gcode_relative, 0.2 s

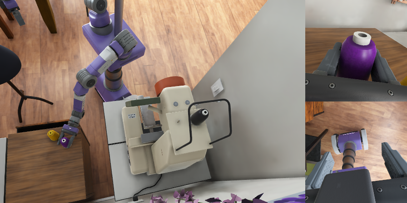R 484 -173 571, 0 0 -100, 0 -100 0, 94. L 643 425 91, 79 60 -9, 60 -80 0, 54. Camera 531 816 1513, -36 -21 -91, -79 58 18

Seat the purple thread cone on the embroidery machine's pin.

T2 G91 G1 X-0.1 Y0.6 Z15.5 A0.0 B0.0 C0.0 S44.4
